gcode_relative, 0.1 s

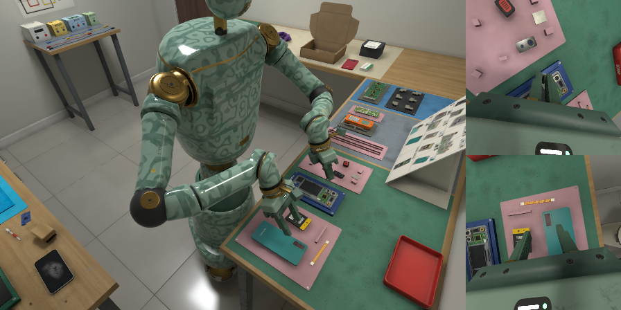R 472 -211 79, 50 2 -87, 4 -100 0, 50. L 476 56 55, 40 6 -92, 70 -67 26, 8. Base. Camera 629 -642 752, -48 57 -67, 79 61 -4

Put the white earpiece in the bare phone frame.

T2 G91 G1 X6.3 Y-7.5 Z-1.7 A-0.8 B1.8 C3.5 S7.4
